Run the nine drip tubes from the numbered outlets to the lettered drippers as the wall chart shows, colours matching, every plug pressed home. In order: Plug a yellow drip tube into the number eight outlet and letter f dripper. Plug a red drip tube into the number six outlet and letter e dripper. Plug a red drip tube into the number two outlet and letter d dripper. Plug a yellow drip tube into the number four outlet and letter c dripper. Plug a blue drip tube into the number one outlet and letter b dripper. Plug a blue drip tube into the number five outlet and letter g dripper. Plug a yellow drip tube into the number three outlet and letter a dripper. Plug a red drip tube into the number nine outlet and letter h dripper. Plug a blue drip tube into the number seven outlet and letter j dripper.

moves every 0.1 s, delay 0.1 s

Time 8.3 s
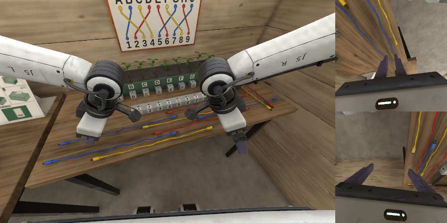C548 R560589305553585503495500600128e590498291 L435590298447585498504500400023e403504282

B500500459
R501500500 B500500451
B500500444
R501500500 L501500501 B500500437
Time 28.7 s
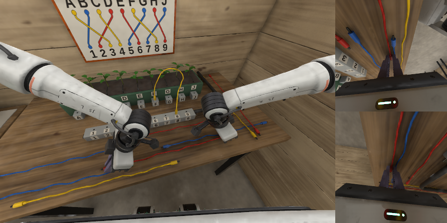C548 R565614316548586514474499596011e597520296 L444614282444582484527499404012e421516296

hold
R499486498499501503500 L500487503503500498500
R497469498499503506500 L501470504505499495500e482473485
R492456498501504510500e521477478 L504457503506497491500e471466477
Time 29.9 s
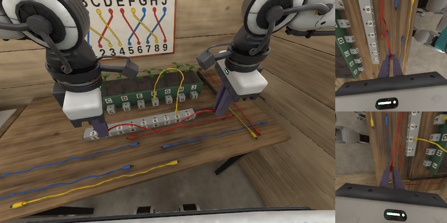C548 R541570316507599513493488599011e608503282 L454571297482598502539509408011e396495272

R456468511502506516500 L513467542508496487500
R454473513502505517500 L511472547508496486500
R453478515502505517500 L510477550509496485500e495505500
R454485517502506517500 L508483552509496485500e495507501
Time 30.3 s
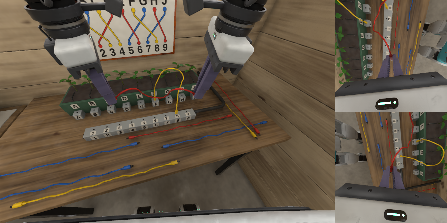C548 R521556321484598515505486599011e602500284 L459557316503599512547510412011e393497270

R456491517502506518500 L507490553510496485500
R459500517502506519500e498509507 L507498552510495485500
R463508517502506519500 L505506549510495485500
R467517515503506518500 L503515545510496485500
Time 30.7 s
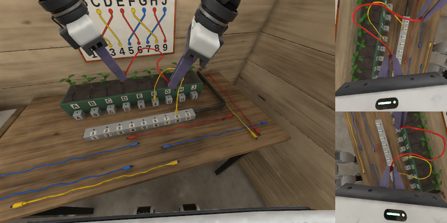C548 R502554328460590520518487597011e598502288 L462553339523594527555510417011e391501272

R471524514503506518500 L503522541510496484500
R476530513502506518500 L502529535509495484500
R481536510502506518500 L502536529509495484500
R485543508502506518500 L502543523509496485500e483532493
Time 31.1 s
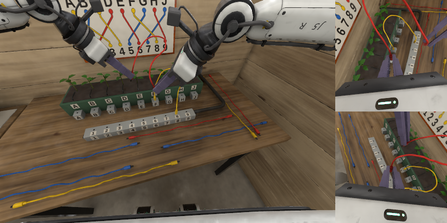C548 R488567335438573528532491594011e601514292 L463566358544579543564506423011e384517273

R489547506502506518500 L501548517509496485500e485531492
R493549502502506517500 L502550511509496485500
R495548499501505516500 L502550506508496486500
R498542499501503511500 L501544502505497490500
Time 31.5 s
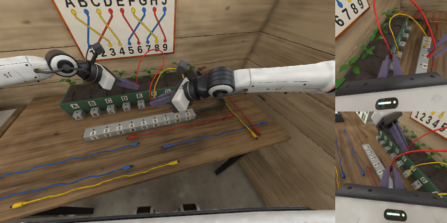C548 R484585337426557535540497591011e605528293 L463584364555564554569502427011e380527270

R500533499501502506500e504539495 L501535500503499495500
R501520499e501520497 L501520499501500498500
L501508499
R500502500500500500500 L500501499500500500500
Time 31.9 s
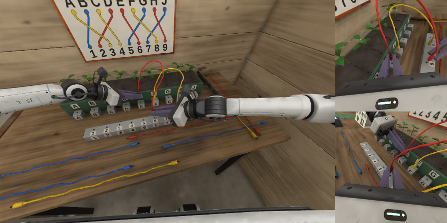C548 R484597336422550537543500590011e607546291 L463597364558557557570500429011e378536270

hold
R500500500
hold
hold
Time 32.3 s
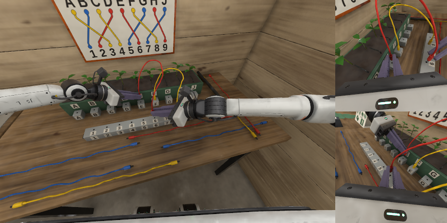C548 R484597336422550537543500590011e607546291 L463597364558558557570500429011e378536270

hold
R501506501 L500507501
R502511501 L499513501
R501513501 L499514500
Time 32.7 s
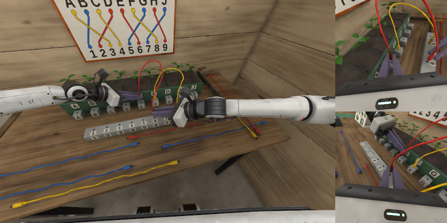C548 R484598337422550537543500590011e607547291 L463599364558558557570500429011e379537270

R501512500 L499511500
R501513499 L499513499
R503518499 L498516498
R504524498 L498520498
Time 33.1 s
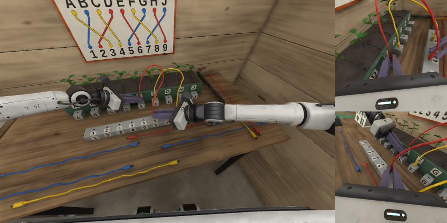C548 R484601337421547538543499590011e608551291 L463603365559556558570501429011e379539271

R504528498 L497522497
R503528499 L498522498
R501526500 L499519499
R500521500 L500512500
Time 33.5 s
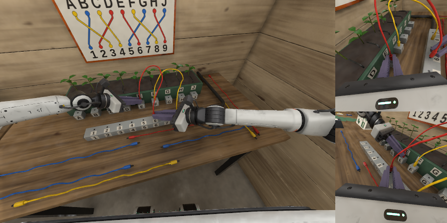C548 R485602338419544539542498591011e609556289 L462605365559554560570501429011e378542271

R500516500 L501508500
R500515500 L501506500
hold
hold
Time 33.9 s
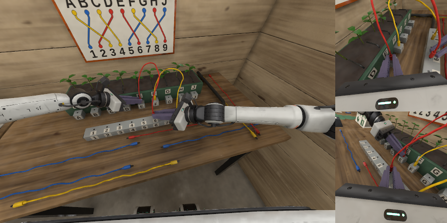C548 R484602337420547538543499590011e608553290 L463604365559556558570501429011e379541271

hold
hold
hold
hold
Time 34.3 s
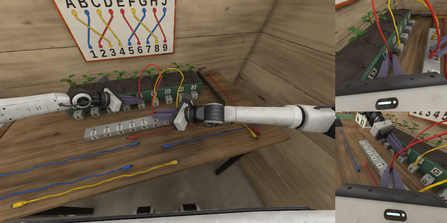C548 R484602337420547538543499590011e608553290 L463604365559556558570501429011e379541271

R501514499
R502510499e496491505
R502505499e497488505
R501498500
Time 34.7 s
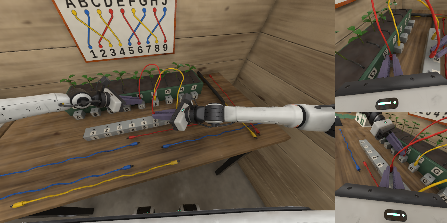C548 R485603337421548538543500590011e608552290 L463604365559556558570500429011e379540271

R501494500499500498500
R501498500
R500505500
R501511500
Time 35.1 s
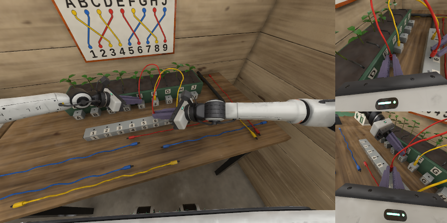C548 R485602337422550537543500590011e608549291 L463604365559556558570500429011e379540271

R502514500
R503518499
R504520499
R503520499
